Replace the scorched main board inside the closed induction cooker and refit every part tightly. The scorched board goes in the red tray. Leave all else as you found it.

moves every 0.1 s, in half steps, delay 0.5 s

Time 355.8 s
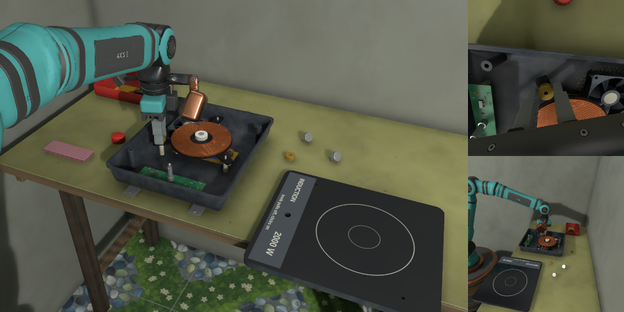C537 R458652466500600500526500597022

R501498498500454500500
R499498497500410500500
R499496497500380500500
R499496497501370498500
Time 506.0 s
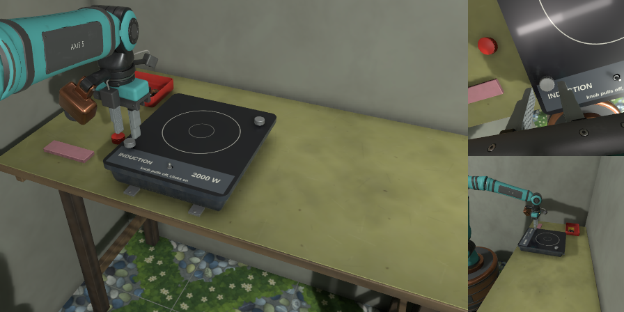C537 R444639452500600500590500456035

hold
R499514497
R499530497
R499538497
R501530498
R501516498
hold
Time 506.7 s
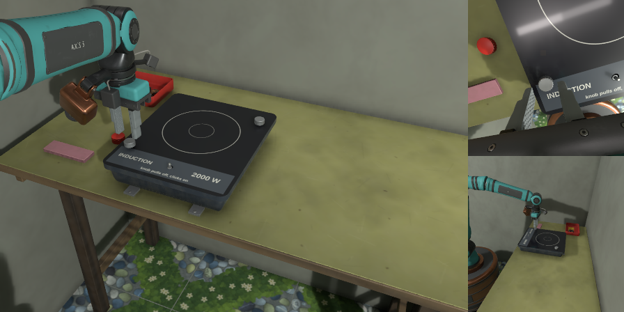C537 R444638452500600500590500456035

hold
hold
R499496497499500502465
hold
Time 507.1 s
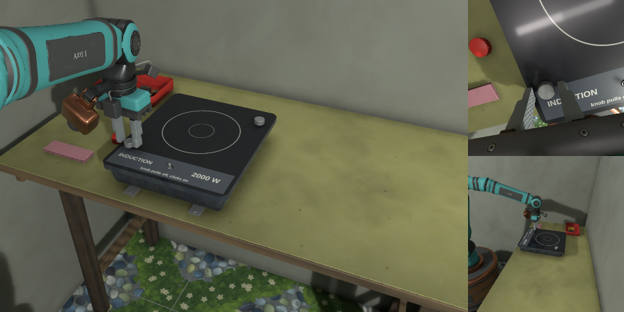C537 R444645452500600500590500456035

hold
hold
R501498498502506501500
R501498498502544501500
R501498498500588500500
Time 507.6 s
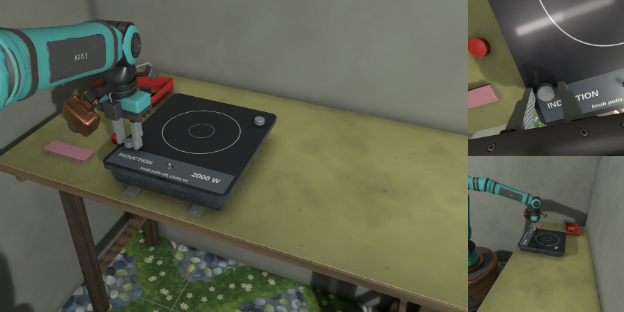C537 R444645452500600500590500456024

R501498498500620500500
R499498497500630500500
R499498497500630500500
R501498498500630500500
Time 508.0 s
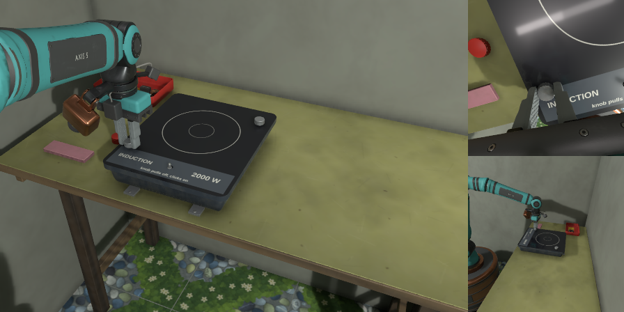C537 R444645452500600500586500449023

R501498498500630500500
R501498498500632500500
R501498498500632500500
R499498497500632500500
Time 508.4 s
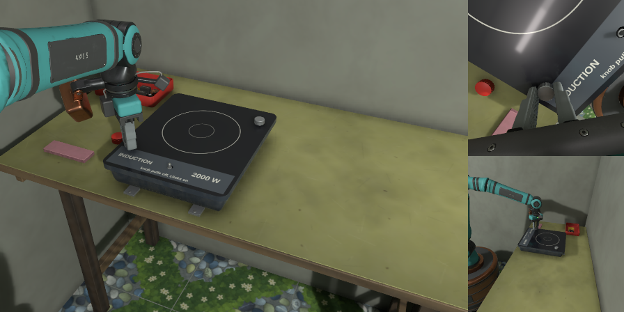C537 R444645452500600500536500407023

R499498497500632500500
R499498497500632500500
R500498496500630500500
R500498496500630500500
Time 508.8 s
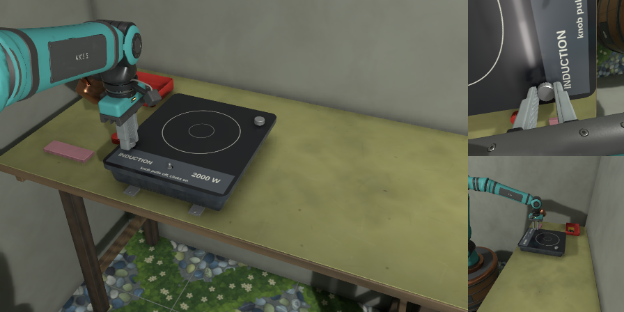C537 R444645452499600500457500410023

R500498496500630500500
R499498497500632500500
R499498497499632502500
R499498497499632502500
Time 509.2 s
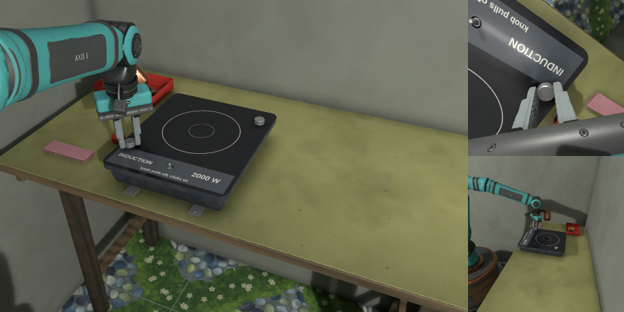C537 R444645452500600500402500479023

R499498497499630502500
R499498497499630502500
R499498497499632502500
R499498497500632500500
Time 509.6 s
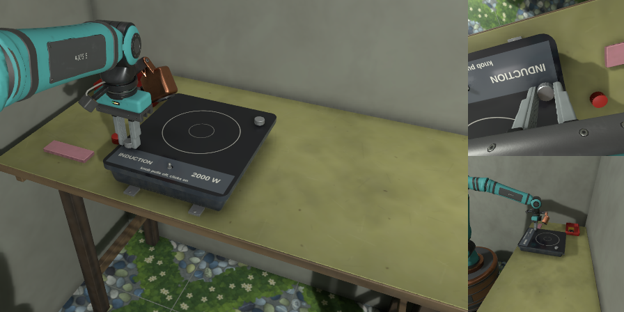C537 R444645452500600500418500557023

R499498497500632500500
R499498497500628500510
R499498497499594502509
R499498497499550502500
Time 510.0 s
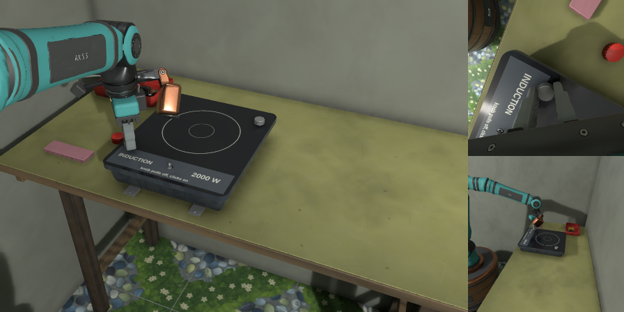C537 R444645452500600500485500599023

hold
R501496498500500500500
R501496498500464500500
R501496498500418500500
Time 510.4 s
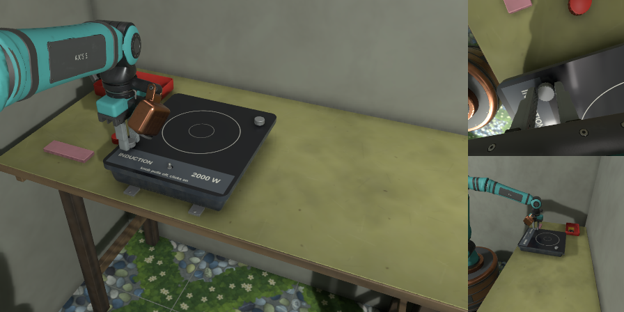C537 R444646452500600500558500582032

R501498496502384501500
R500498496502370501500
R500498496503370499500
R499496497501368498500
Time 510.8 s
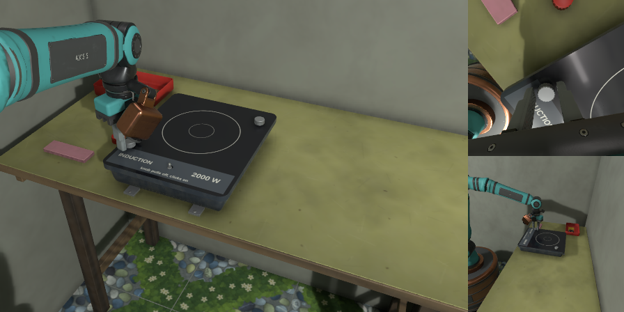C537 R444645452500600500562500578032

R501496498501368498500
R501496498500368500500
R501498498502370501500
R499498497502370501500
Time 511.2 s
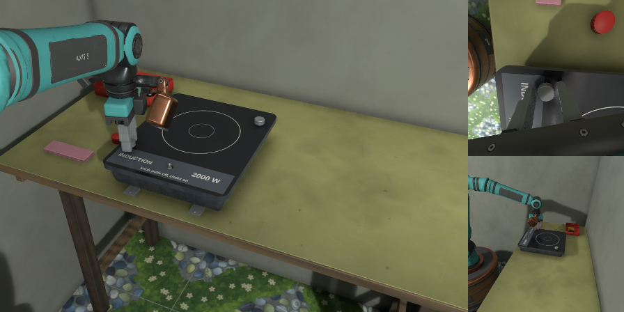C537 R444646452499600500488500599032

R499498497502370501500
R499496497500368500500
R501496498500368500500
R501496498500368500500
